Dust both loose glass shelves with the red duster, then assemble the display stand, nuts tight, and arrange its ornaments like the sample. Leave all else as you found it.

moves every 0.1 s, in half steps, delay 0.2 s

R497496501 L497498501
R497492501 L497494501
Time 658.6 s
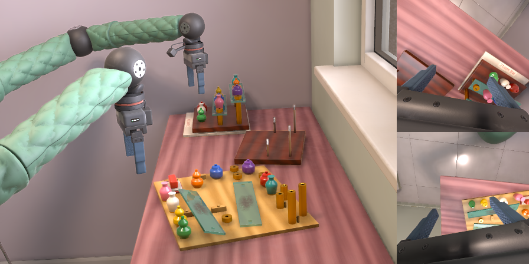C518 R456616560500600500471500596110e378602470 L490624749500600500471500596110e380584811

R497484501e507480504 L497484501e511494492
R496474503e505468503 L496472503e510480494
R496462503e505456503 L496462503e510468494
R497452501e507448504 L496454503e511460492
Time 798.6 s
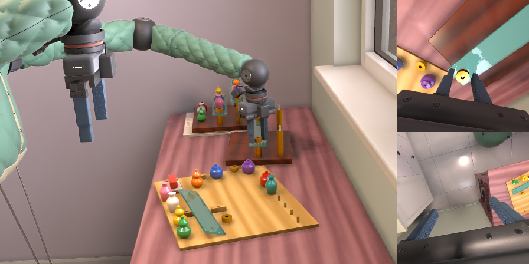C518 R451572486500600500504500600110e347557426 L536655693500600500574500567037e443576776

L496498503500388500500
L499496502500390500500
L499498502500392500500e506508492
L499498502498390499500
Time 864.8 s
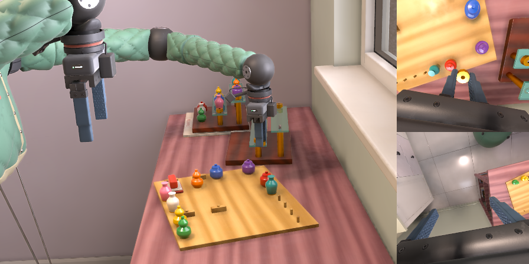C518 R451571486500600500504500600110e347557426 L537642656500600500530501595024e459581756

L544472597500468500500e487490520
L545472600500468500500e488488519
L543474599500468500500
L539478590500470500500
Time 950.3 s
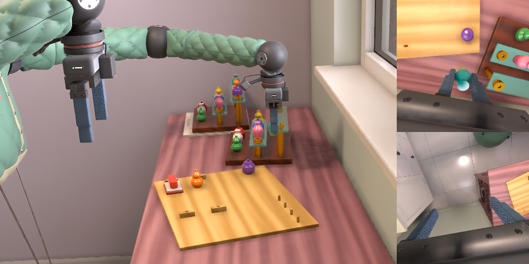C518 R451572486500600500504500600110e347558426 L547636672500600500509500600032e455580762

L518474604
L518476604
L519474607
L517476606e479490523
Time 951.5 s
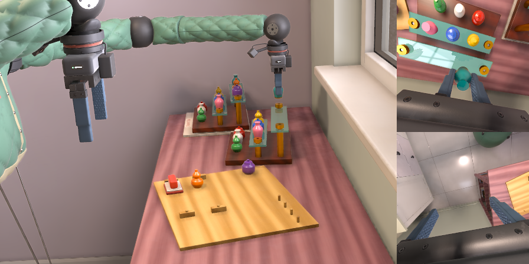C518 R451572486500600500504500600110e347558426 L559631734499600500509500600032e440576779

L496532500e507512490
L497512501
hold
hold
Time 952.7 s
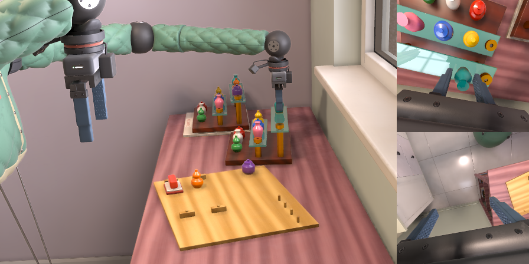C518 R451572486500600500504500600110e347558426 L559641735500600500509500600044e440579779

L497412501
L484426483
L461462455e499484502
L442494434500500500503
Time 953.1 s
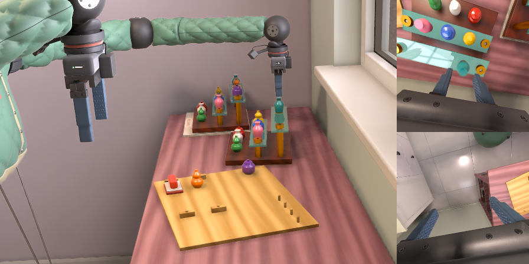C518 R451571486500600500504500600110e347558426 L558626733500600500509500600044e439574780

L436516428
L434526423
L434530423
L433530422
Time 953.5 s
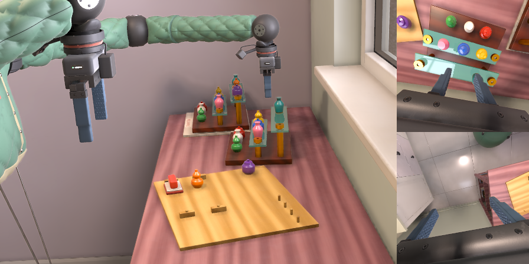C518 R451571486500600500504500600110e347558426 L545628718500600501509499600047e436575783

L433528425e502516496
L433526425e505510494
L433528422
L433528422498498499503
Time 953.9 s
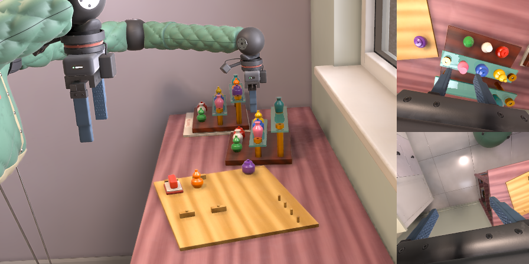C518 R451571486500600500504500600110e347557426 L531634701500600501509499600047e435577784

L434528423
L434528423
L434528423499500502500e525516475
L435528425
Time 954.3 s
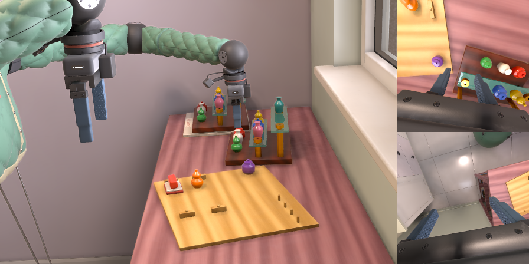C518 R451572486500600500504500600110e347557426 L517641684501600500508500600050e436581782

L435526425
L433528422
L433526422
L433528425500500500503e531526462
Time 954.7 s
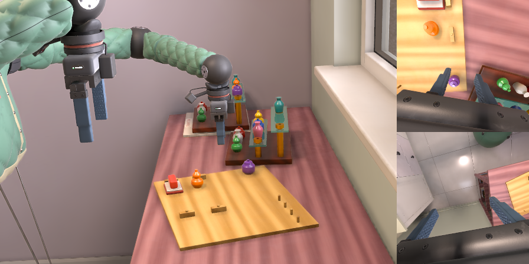C518 R451572486500600500504500600110e347557426 L503647667500600500508500600050e441585777

L435528425e533524459
L445522437e530524459
L457516453e524520467
L474508473e516512479
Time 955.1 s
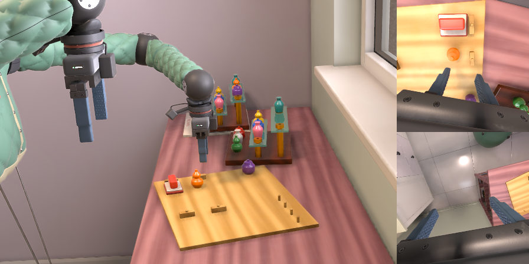C518 R451572486500600500504500600110e347557426 L490653651500600501508499600053e447590770

L488502489
hold
hold
hold
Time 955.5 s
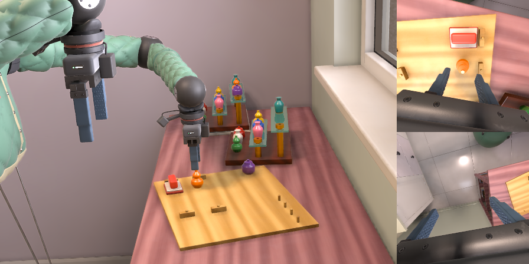C518 R451571486500600500504500600110e347557426 L487655648500600500508500600053e448591768

L497522501
L497546501
L497554501
L499550502
L499540502
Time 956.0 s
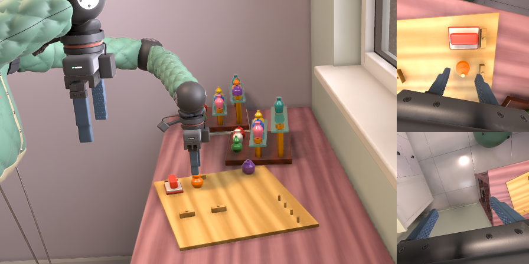C518 R451572486500600500504500600110e347557426 L487661648500600500508500600053e448595767

L498526504
L497512501
hold
L499498502
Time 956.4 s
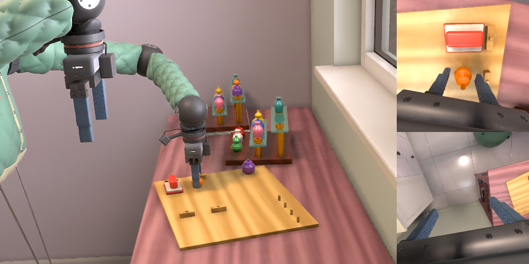C518 R451572486500600500504500600110e347557426 L487669648500600500508500600053e447599766

L498498504498500499478
hold
hold
hold
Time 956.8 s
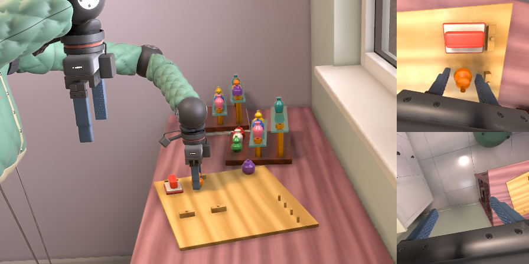C518 R451572486500600500504500600110e347557426 L487669648500600500508500600053e447599767

hold
hold
L499494502
L499476502e510484494
L499456502e510476498
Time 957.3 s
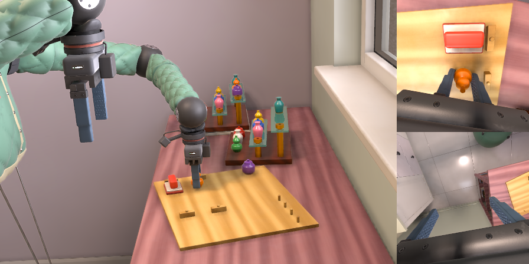C518 R451572486500600500504500600110e347557426 L487669648500600500508500600035e447599767

L497446501
L497448501
L497466501
L499486502
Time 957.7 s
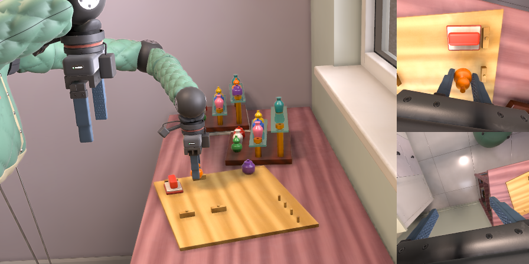C518 R451572486500600500504500600110e347557426 L487660648501600500508500600035e448594768

hold
hold
L517490520
L539480543
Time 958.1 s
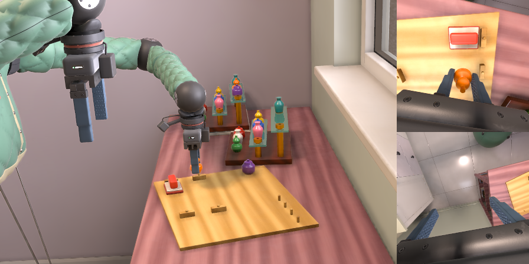C518 R451572486500600500504500600110e347557426 L487658648500600500508500600035e448593768

L557474564
L568470576
L574466579e484476521
L574466579e488472519
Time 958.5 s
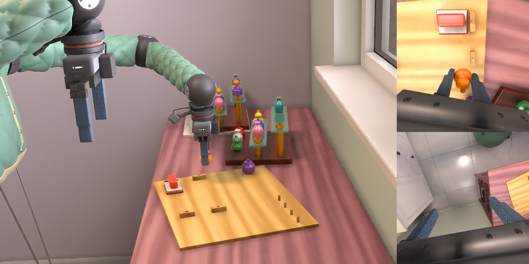C518 R451571486500600500504500600110e347557426 L498654659500600499508501600035e443589773

L574466579
L573468581
L574466579
L574466579
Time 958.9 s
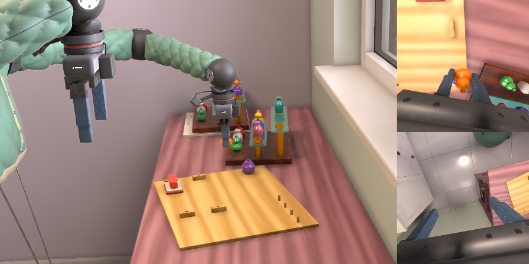C518 R451572486500600500504500600110e347557426 L514647676500600499508501600035e440584778

L572466578e506482497
L572468578e506482497
L574468579e512488490
L572468578e516492486
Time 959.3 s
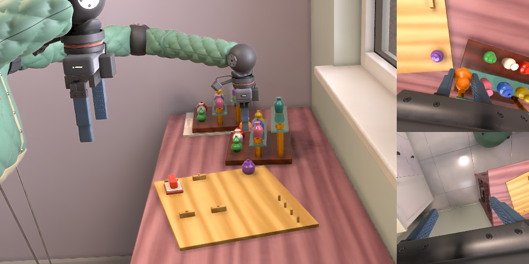C518 R451571486500600500504500600110e347557426 L531640692500600499508501600035e439580780

L574466579e516486486
L572468578
L572474578
L565490570
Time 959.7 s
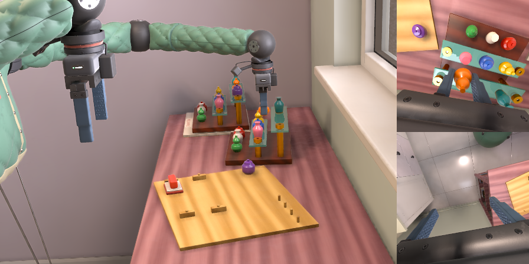C518 R451572486500600500504500600110e347558426 L547634709500600499508501600035e440577779

L541526546
L515558519
L502560505e513524484
L499536502
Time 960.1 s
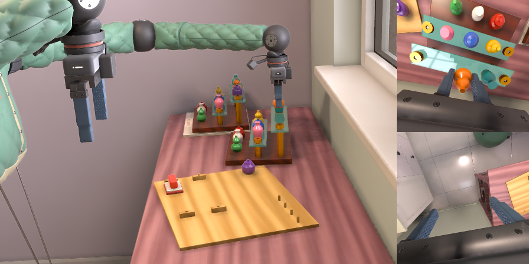C518 R451572486500600500504500600110e347558426 L557641719500600500508500600035e443579776

L497514501
hold
hold
hold
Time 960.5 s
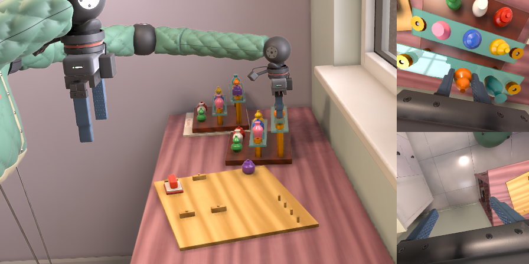C518 R451572486500600500504500600110e347558426 L557644719500600500508500600035e443580776

hold
hold
L497498501500500500513
hold
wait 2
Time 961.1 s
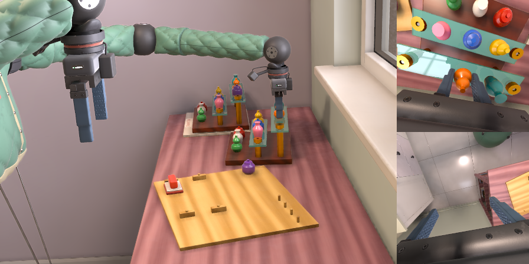C518 R451572486500600500504500600110e347558426 L557644719500600500508500600048e443580776

L498484504
L498458504
L497430501
L497414501
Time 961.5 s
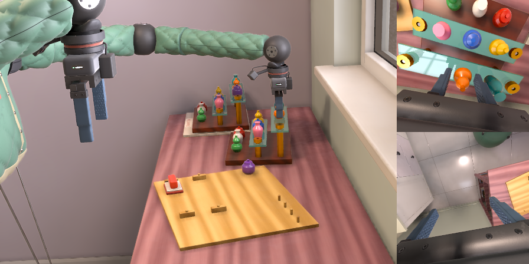C518 R451572486500600500504500600110e347558426 L557640719500600500508500600048e443579776

L490422488e512474490
L475450462e512478490
L462490439500500500503
L455522427
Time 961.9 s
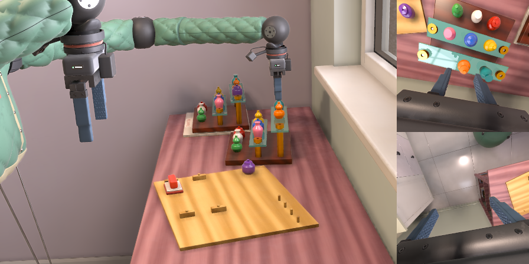C518 R451571486500600500504500600110e347557426 L554626715500600500508500600048e443573777

L451540418
L450548419499498502500
L450546419
L448546419e519524476
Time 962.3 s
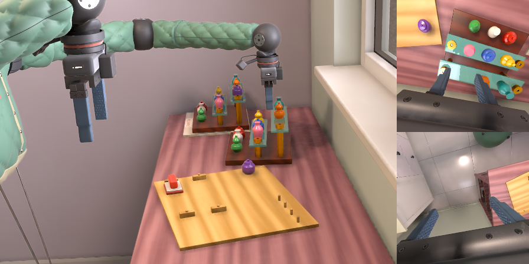C518 R451572486500600500504500600110e347558426 L543634696500600500507500600051e443577776

L450544419e520520474
L450546419500500500503e521522473
L450548419
L451546420
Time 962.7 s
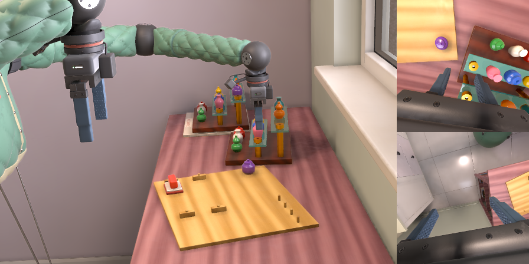C518 R451571486500600500504500600110e347557426 L534643681500600500507500600051e446582772

L461546437
L477546466
L490534488
L496516500
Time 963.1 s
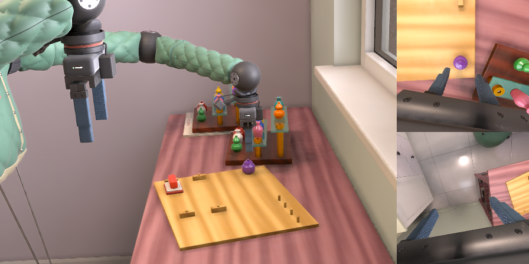C518 R451572485500600500504500600110e347557426 L526654667500600500506500600054e449588768

hold
hold
hold
hold
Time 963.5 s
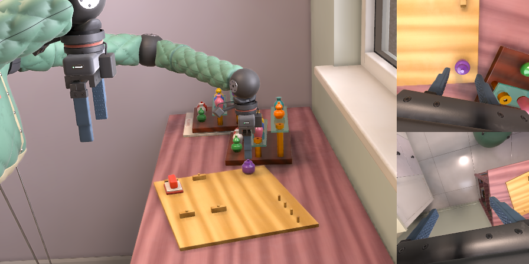C518 R451571486500600500504500600110e347557426 L526656667500600500507500600054e449589767

L497518501
L497540501
L497548501e507520486
L499540502
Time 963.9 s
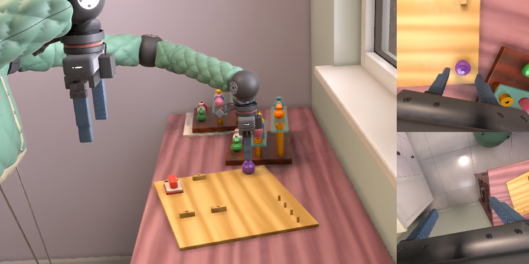C518 R451572486500600500504500600110e347557426 L526661667500600500507500600054e449591767

L499530502
L497522501
L497510501
hold
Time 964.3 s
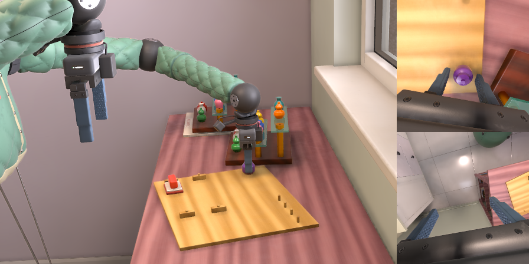C518 R451572486500600500504500600110e347557426 L526668667500600500507500600054e449593766

hold
L498498504500500500480
hold
hold
hold
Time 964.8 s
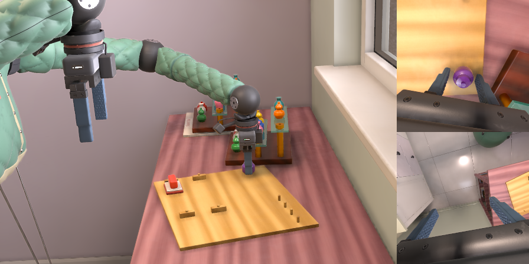C518 R451572486500600500504500600110e347557426 L526669667500600500507500600042e449594766

L497486501
L497466501
L499448502
L499442502
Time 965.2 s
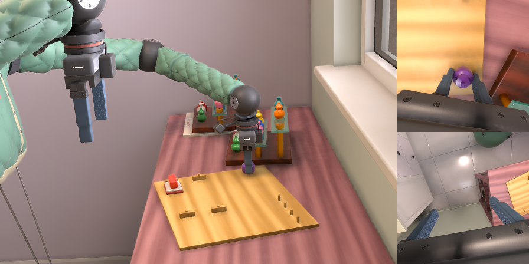C518 R451572486500600500504500600110e347557426 L526667667500600500507500600038e449593766

L499454502
hold
hold
L497498501
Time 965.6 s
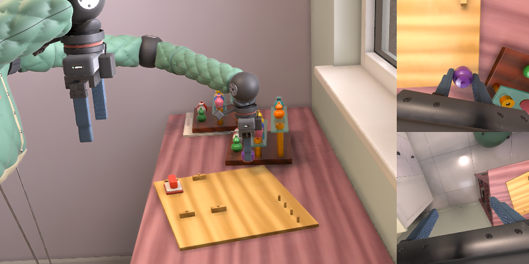C518 R451571486500600500504500600110e347557426 L526657667500600500507500600038e449590767

hold
L497482501498496499500
L499460502498492499500e507484495
L504436509500486500500e509470496
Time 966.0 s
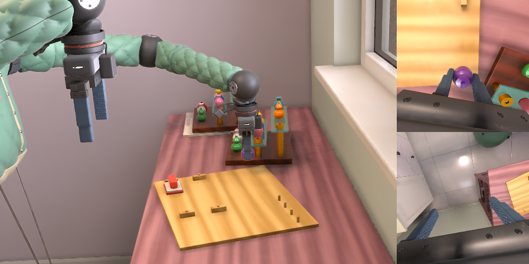C518 R451572486500600500504500600110e347557426 L526657667500600500506500600038e449589767

L511416517500478500500
L523416534500472500500
L539430554500472500500
L551456572500472500500
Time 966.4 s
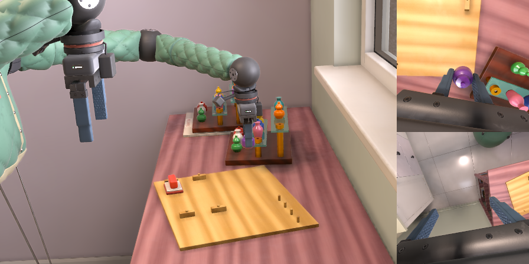C518 R451572486500600500504500600110e347557426 L528643669500600500493500600038e449582769

L558476578500474500500
L560488579500478500500e504492497
L559492581500478500500e504490497
L559492581501478498500
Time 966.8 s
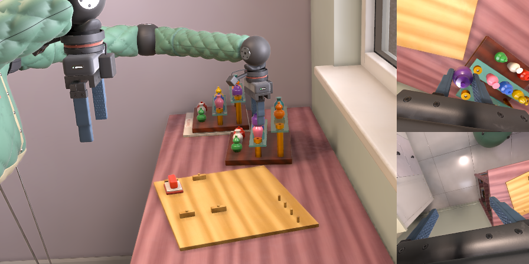C518 R451571486500600500504500600110e347557426 L539635684500600500474500596038e447580771

L558492580501478498500
L548506568501482498500
L527534539500490500500
L511546517500496500500
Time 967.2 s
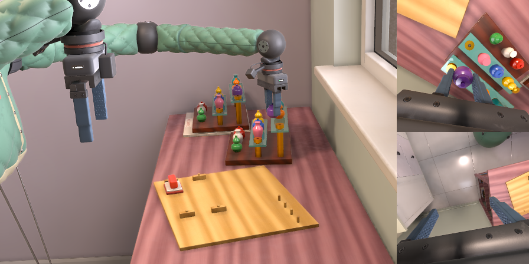C518 R451572486500600500504500600110e347558426 L552634700500600500458500591038e447579772

L502534505
L497516501
L497504501
hold
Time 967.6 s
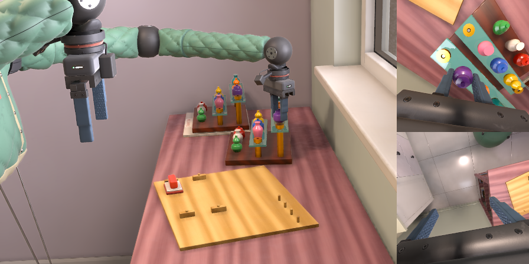C518 R451572486500600500504500600110e347558426 L555643704499600500456500590038e447582771

L497498501
hold
L497498501500500500512
hold
hold
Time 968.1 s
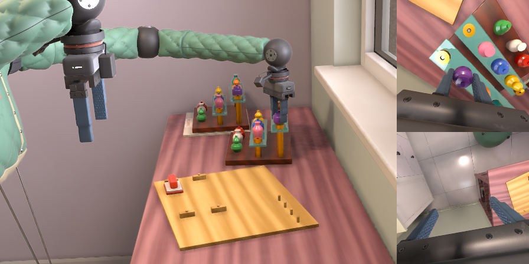C518 R451572486500600500504500600110e347558426 L555643704500600500456500590038e447582771

hold
L499484502
L499458502e509484491
L493434496501500498503e511474492
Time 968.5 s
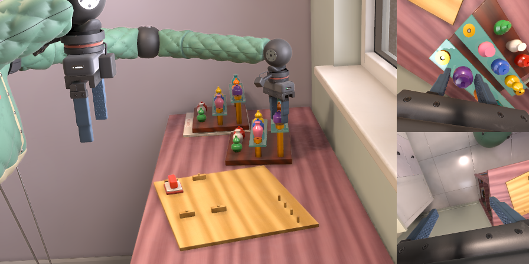C518 R451572486500600500504500600110e347558426 L555643704499600500456500590050e447582771

L484422487e506468497
L469432468500500500505
L452448445
L440464430499500502505
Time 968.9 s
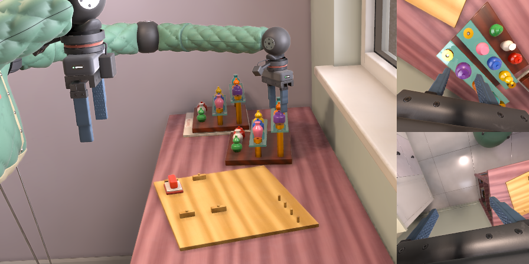C518 R451572486500600500504500600110e347558426 L553629701501600500456500590058e447575772

L432468424
L432468424498500499505
L432468426e511494488
L432468424499500502504e516490482
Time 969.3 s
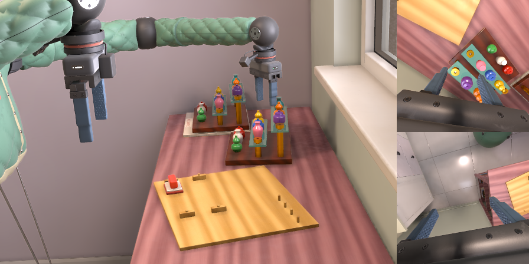C518 R451572486500600500504500600110e347558426 L540622686500600500456500590068e447574772

L433470425e522490475
L443476436
L458478451
L471484469
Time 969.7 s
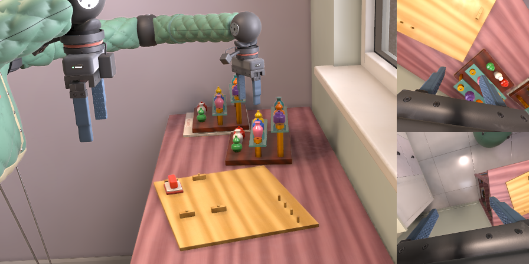C518 R451572486500600500504500600110e347557426 L526616670500600500456500590072e449572770

L485492490
L496496500500500500503
L498498504
hold
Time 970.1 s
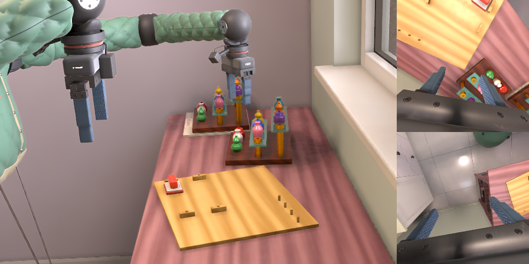C518 R451572486500600500504500600110e347557426 L521613664500600500456500590072e450571768

hold
hold
hold
hold
